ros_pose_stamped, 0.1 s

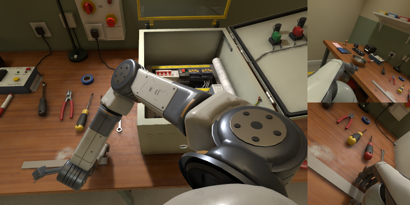R 392 -68 758, 0 1 -100, 74 -67 -1, 37, tips 15 22 124, 21 75 125, 4 73 125, -13 74 122, -28 75 110. L 275 336 935, 39 -82 -42, -92 -36 -14, 96, tips 15 12 123, 21 -106 124, 4 -106 125, -13 -107 122, -28 -104 102. Camera 91 -55 1371, 42 -45 -79, -74 -68 0
right_pose: {position: {x: 0.3921, y: -0.0682, z: 0.7577}, orientation: {x: -0.914, y: -0.406, z: 0.000, w: 0.003}}
right_gripper: {position: 0.0372}
right_thumb: {thumb_x: 0.0153, thumb_y: 0.0218, thumb_z: 0.1241}
right_index: {index_x: 0.0211, index_y: 0.0754, index_z: 0.1249}
right_middle: {middle_x: 0.0035, middle_y: 0.0725, middle_z: 0.1252}
right_ring: {ring_x: -0.0127, ring_y: 0.0735, ring_z: 0.1221}
right_little: {little_x: -0.0275, little_y: 0.0749, little_z: 0.1096}
left_pose: {position: {x: 0.2750, y: 0.3359, z: 0.9355}, orientation: {x: 0.675, y: -0.505, z: 0.475, w: 0.252}}
left_gripper: {position: 0.0960}
left_thumb: {thumb_x: 0.0150, thumb_y: 0.0120, thumb_z: 0.1231}
left_index: {index_x: 0.0211, index_y: -0.1057, index_z: 0.1242}
left_middle: {middle_x: 0.0040, middle_y: -0.1062, middle_z: 0.1253}
left_ring: {ring_x: -0.0126, ring_y: -0.1069, ring_z: 0.1215}
left_little: {little_x: -0.0281, little_y: -0.1044, little_z: 0.1022}

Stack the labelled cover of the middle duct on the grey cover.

right_pose: {position: {x: 0.3918, y: -0.0695, z: 0.7732}, orientation: {x: -0.914, y: -0.406, z: 0.000, w: 0.003}}
right_gripper: {position: 0.0363}
right_thumb: {thumb_x: 0.0154, thumb_y: 0.0216, thumb_z: 0.1241}
right_index: {index_x: 0.0211, index_y: 0.0729, index_z: 0.1250}
right_middle: {middle_x: 0.0036, middle_y: 0.0727, middle_z: 0.1252}
right_ring: {ring_x: -0.0127, ring_y: 0.0725, ring_z: 0.1221}
right_little: {little_x: -0.0275, little_y: 0.0747, little_z: 0.1096}
